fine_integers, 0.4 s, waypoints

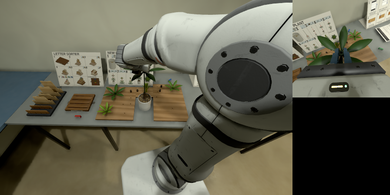R 511 2 374, 59 -43 -68, -60 -80 0, 15. Base. Camera -1 130 739, 63 -17 -75, -26 -97 0
51149,247,37382,25380,-8412,11072,1463,0,0,0

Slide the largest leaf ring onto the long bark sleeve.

54089,-599,36688,25444,-8307,11095,0,7,0,-2
